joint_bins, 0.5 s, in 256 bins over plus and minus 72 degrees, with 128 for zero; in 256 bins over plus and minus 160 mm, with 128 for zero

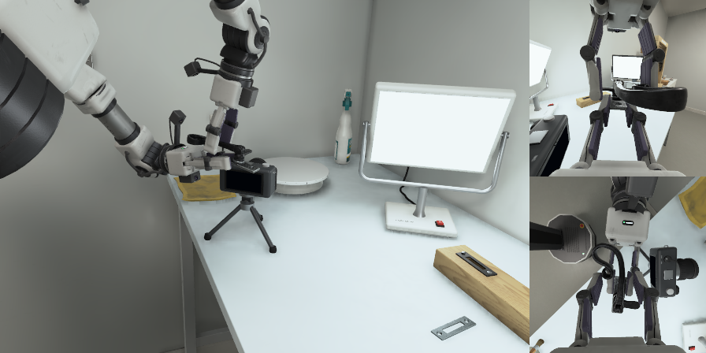R joints 131 -9 85 27 -50 -104, 613 -128 261, -5 25 -97, 100 6 -4, 50. L joints 91 -18 54 106 -90 -144, 616 -148 225, -9 -98 17, -100 9 1, 23. Torso joints 815. Camera -97 -555 495, 85 39 -35, 42 -90 3

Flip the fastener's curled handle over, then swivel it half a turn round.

127 128 126 119 128 145 85 128 128 128 128 128 128 0 128
